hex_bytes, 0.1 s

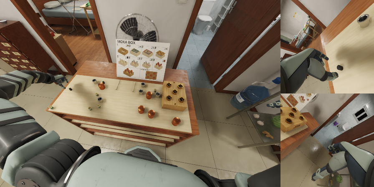R 506 326 128, 1 100 1, 23 -1 97, 81, tips 13 -10 103, 18 89 104, 3 90 105, -11 90 102. L -566 540 469, 0 100 0, 11 0 -99, 31, tips 12 -9 104, 12 -69 105, 6 -36 62, -9 -34 55. Base. Head 11 54. Camera 614, 0 81 58, 100 0 0

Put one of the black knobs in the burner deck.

80080080080080080000080080080080080080080080080080080080080C8058028008008009DE800800800800800800800800800800800800800800800800800
